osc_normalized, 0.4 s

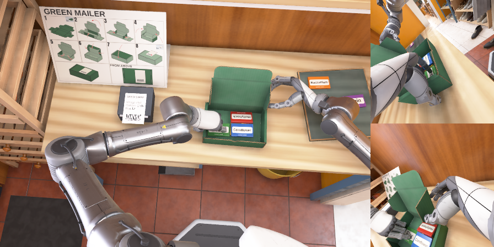R 629 -103 143, -14 87 -47, 99 15 -2, 50, tips 13 17 134, 24 84 136, 6 84 135, -11 84 131. L 532 88 23, 10 -8 -99, -5 99 -8, 49, tips 11 -6 134, 16 -96 136, 7 -47 80, -11 -43 71. Base. Camera 128 144 1246, 33 3 -94, 7 -100 -1

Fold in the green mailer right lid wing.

[0.008, 0.124, -0.034, 0.006, 0.244, -0.055, 0.32, 0.006, 0.025, 0.001, 0.000, -0.038, 0.000, 0.000, -0.039, 0.000, 0.000, -0.037, 0.000, 0.000, 0.000, 0.000, 0.000, 0.000, 0.000, 0.06, 0.000, 0.000, 0.000, 0.000, 0.000, 0.000, 0.000, 0.000, 0.000, 0.000, 0.000, 0.000, 0.000, 0.000, 0.000]
